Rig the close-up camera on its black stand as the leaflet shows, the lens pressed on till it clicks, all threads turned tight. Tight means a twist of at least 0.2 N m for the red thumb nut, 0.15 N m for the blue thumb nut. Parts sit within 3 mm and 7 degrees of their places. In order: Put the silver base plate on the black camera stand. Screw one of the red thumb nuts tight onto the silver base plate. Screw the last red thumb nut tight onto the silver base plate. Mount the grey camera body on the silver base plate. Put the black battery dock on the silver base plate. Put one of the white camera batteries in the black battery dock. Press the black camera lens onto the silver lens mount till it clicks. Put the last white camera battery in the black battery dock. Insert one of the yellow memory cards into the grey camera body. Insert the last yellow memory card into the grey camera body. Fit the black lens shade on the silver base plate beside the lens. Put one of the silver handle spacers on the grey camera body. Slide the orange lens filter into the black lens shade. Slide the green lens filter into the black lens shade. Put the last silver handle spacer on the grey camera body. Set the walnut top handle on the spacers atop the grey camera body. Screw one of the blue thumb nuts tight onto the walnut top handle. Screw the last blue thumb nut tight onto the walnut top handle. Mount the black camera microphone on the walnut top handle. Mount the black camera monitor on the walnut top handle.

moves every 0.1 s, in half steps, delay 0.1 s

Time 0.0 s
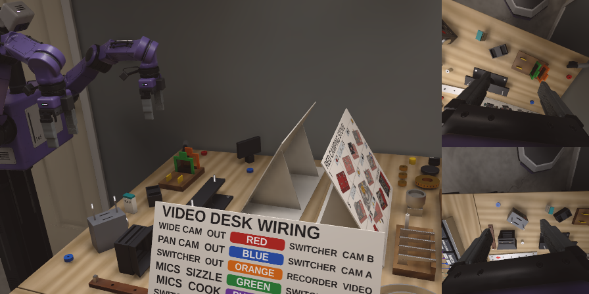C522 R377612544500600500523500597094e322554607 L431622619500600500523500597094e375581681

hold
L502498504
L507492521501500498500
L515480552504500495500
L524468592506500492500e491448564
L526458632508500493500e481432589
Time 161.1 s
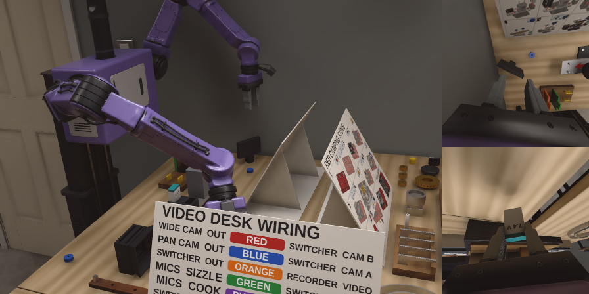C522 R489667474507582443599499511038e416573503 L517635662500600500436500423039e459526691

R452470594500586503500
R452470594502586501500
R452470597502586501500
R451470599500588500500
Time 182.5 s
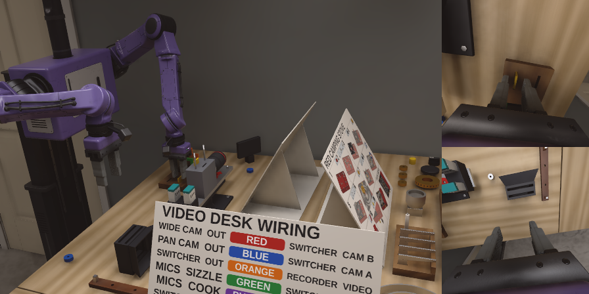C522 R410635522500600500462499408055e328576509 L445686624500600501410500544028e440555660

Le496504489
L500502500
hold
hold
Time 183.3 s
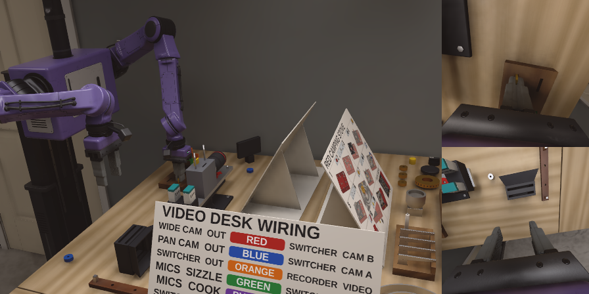C522 R410635523500600500462499408055e328576509 L446688624501600500410501544003e439556657

L500490500
L500470500
L500442500
L499412502
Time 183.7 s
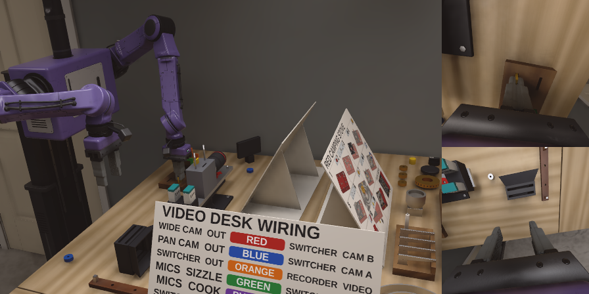C522 R410635522499600500462500408055e328576509 L446684624501600500410501544003e438553660

L499388502
L499372502502500501500e475424577
L500362500e467424581
L498358499e462430582
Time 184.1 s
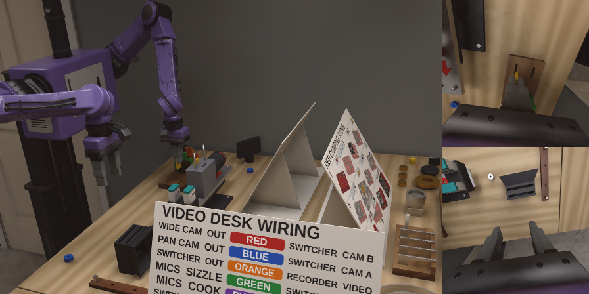C522 R410635523499600500462500408055e328576509 L445667624501600500410501544003e436544668

L498356499e458438584
L497356500e456446580
L501358496e456454570
L508360486e461464553
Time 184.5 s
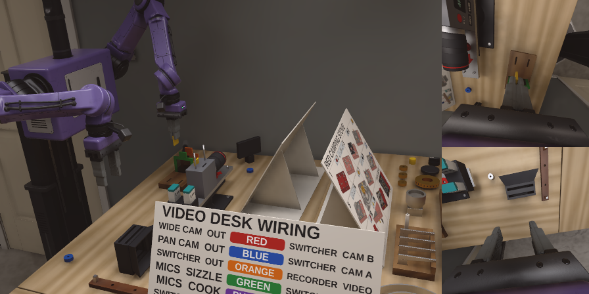C522 R410635523499600500462500408055e328576509 L445640624501600500410501544003e427531685

L521374463e474478520
L539396434502498501500e490496480
L552428407e508514438
L564460385500496500500e522532410
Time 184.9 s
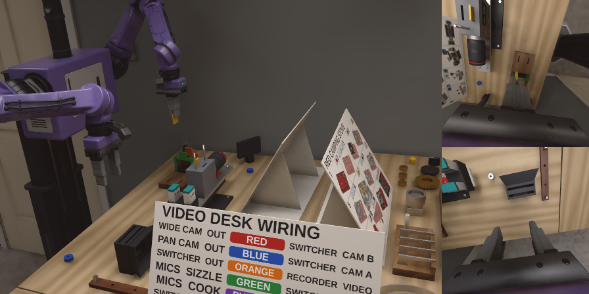C522 R410635523500600499462499408055e328576509 L449623617501600501410500544003e424528688

L569484376500496500500e528548395
L571496373498496499500e529560388
L571504376498496499500e527574384
L573514377498496499500e524590382
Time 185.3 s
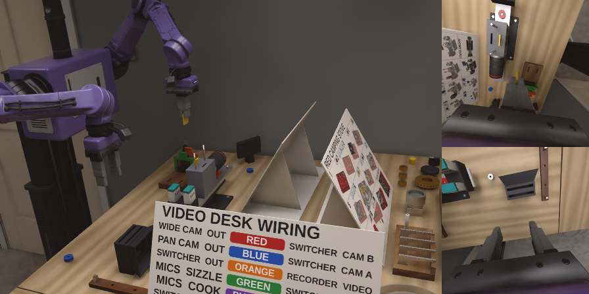C522 R410635522499600500462499408055e328576509 L460619597500600501409499542003e428535672

L564538388e520602389
L552572407e520608406
L535598436497498498500e522598436
L521610466e527582468
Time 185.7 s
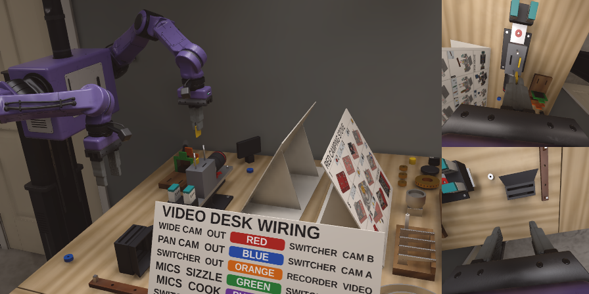C522 R410635522500600500462499408055e328576509 L471628578500600502408499540003e432555650

L510602487
L503584500498500499500
L500560503
hold
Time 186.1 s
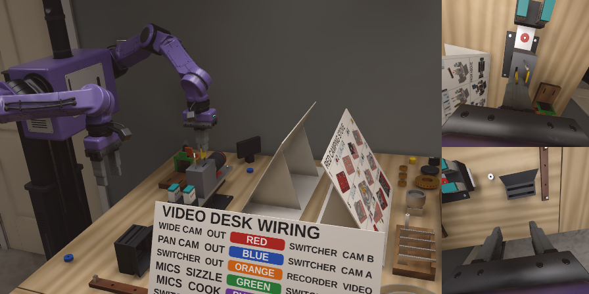C522 R410635523500600500462499408055e328576509 L472643577500600501408500540003e436564648

hold
hold
L500500500
hold
hold
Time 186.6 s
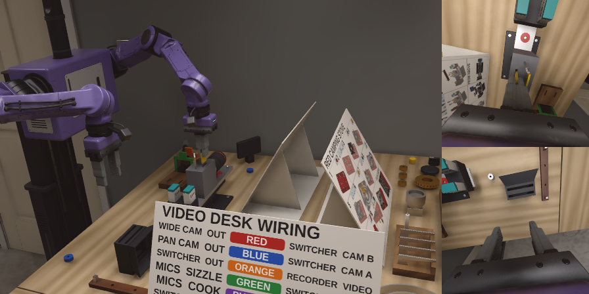C522 R410635522500600500462500408055e328576509 L472645577501600501408500540003e436564648

L498508499
L498514499499500502500
L498518499
L500518500
